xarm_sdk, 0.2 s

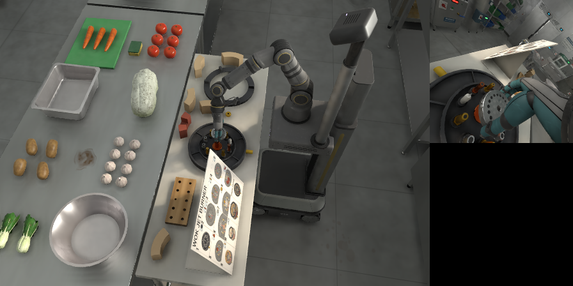R 416 222 114, -1 -1 -100, -4 100 -1, 66, tips 13 -3 105, 18 76 105, 3 76 105. Base. Camera 252 1232 1560, 10 -55 -83, -99 -16 -1
arm.set_servo_cartesian([415.6, 222.1, 114.0, -179.5, -0.6, -177.6])
arm.set_gripper_position(695)
arm.move_thumb(12.6, -2.5, 105.0)
arm.move_index(18.1, 75.7, 105.5)
arm.move_middle(3.3, 76.3, 105.4)
base.move(0.0, 0.0, 0.0)

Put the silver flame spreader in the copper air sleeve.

arm.set_servo_cartesian([422.8, 237.1, 103.5, -180.1, 0.0, -180.1])
arm.set_gripper_position(539)
arm.move_thumb(12.9, 10.2, 106.7)
arm.move_index(17.6, 68.8, 106.3)
arm.move_middle(3.4, 70.9, 105.1)
